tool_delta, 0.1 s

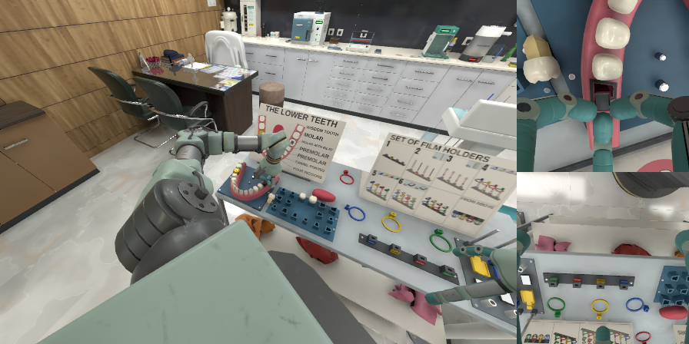R 404 392 59, 0 100 0, -58 0 82, 142, tips 0 -82 147, 71 41 147, -71 41 147. L 38 601 521, -12 99 10, -97 -14 20, 7, tips 0 16 133, 12 -8 132, -3 -2 130. Base. Head 54 46. Camera 647, 0 72 69, 100 0 0

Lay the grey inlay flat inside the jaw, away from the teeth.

R500500500 L495509496500500500493t500498499i499504498m500500500 B500500500
